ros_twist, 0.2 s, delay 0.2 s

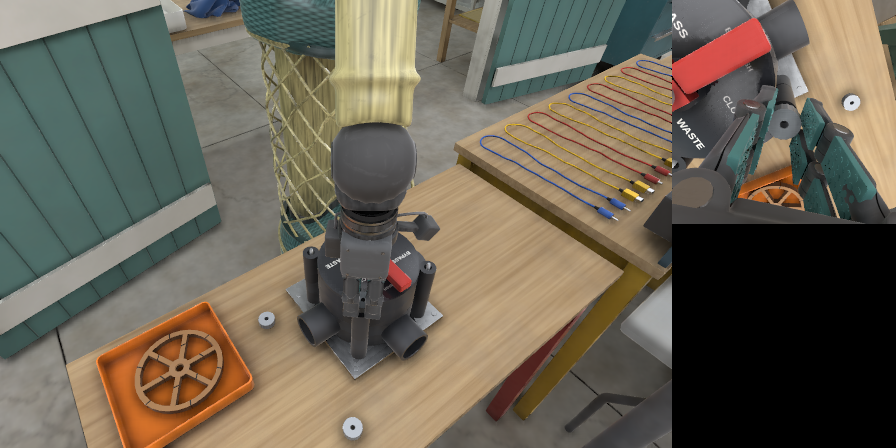R 569 -694 168, 1 -1 -100, 53 -85 1, 24. Camera 749 -975 645, -45 55 -71, 77 63 0

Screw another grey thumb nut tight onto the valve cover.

twist: {linear: {x: 0.002, y: -0.001, z: -0.003}, angular: {x: 0.01, y: 0.00, z: -1.41}}
gripper: {position: 0.014}
